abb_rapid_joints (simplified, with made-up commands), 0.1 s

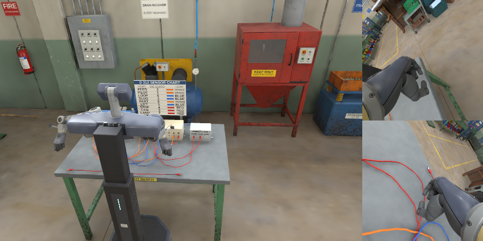R joints -69 72 107 113 -98 -87 98, 286 -233 64, 7 7 -100, -79 -60 -10, 8, tips 17 30 106, 18 64 107, 6 43 74, -10 41 65, -22 39 60. L joints 24 81 100 59 -124 -82 105, 254 625 78, 0 3 -100, 100 3 0, 9, tips 17 -30 106, 18 -64 108, 6 -44 74, -10 -40 66, -22 -39 60. Torso joints 641. Base. Camera -1162 -549 1232, 85 12 -51, 12 -99 -3
T_ROB_R: MoveAbsJ [-69.2,71.8,106.8,112.9,-97.8,-86.9,97.5], v10, fine, tool0;
T_ROB_R: g_MoveTo 8.1;
T_ROB_R: Set_thumb [17.0,30.5,105.9];
T_ROB_R: Set_index [17.7,63.8,107.4];
T_ROB_R: Set_middle [6.0,43.4,74.0];
T_ROB_R: Set_ring [-10.2,40.7,65.5];
T_ROB_R: Set_little [-21.5,38.8,59.7];
T_ROB_L: MoveAbsJ [24.1,80.5,100.1,59.3,-124.2,-82.0,104.6], v10, fine, tool0;
T_ROB_L: g_MoveTo 9.3;
T_ROB_L: Set_thumb [17.3,-29.8,106.1];
T_ROB_L: Set_index [17.7,-64.5,107.5];
T_ROB_L: Set_middle [6.2,-43.7,73.7];
T_ROB_L: Set_ring [-9.9,-40.4,66.2];
T_ROB_L: Set_little [-21.5,-38.7,60.0];
Set_torso [640.9];
Set_base [0.0,0.0,0.0];

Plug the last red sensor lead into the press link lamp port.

T_ROB_R: MoveAbsJ [-67.6,70.4,111.0,117.2,-95.4,-86.7,99.3], v300, fine, tool0;
T_ROB_R: g_MoveTo 8.2;
T_ROB_R: Set_thumb [16.3,30.4,106.1];
T_ROB_R: Set_index [17.3,63.3,107.2];
T_ROB_R: Set_middle [5.7,43.8,73.8];
T_ROB_R: Set_ring [-10.2,40.6,65.4];
T_ROB_R: Set_little [-20.9,38.9,59.1];
T_ROB_L: g_MoveTo 9.4;
T_ROB_L: Set_thumb [17.2,-29.7,106.1];
T_ROB_L: Set_index [17.7,-64.4,107.5];
T_ROB_L: Set_middle [6.2,-43.8,73.1];
T_ROB_L: Set_ring [-10.0,-40.5,66.2];
T_ROB_L: Set_little [-21.3,-38.6,60.1];
